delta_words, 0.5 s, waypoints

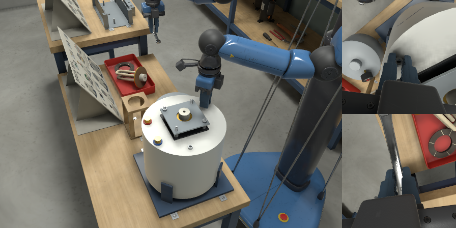R -72 761 1352, 0 100 0, -97 1 -25, 13. L 119 716 803, 0 100 0, -40 0 -92, 12. Base. Camera 1691, 1 69 72, 100 -1 0

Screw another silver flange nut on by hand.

R right 1 tipnear 1 close 13 L left 14 up 43 near 6 tipaway 0 close 12
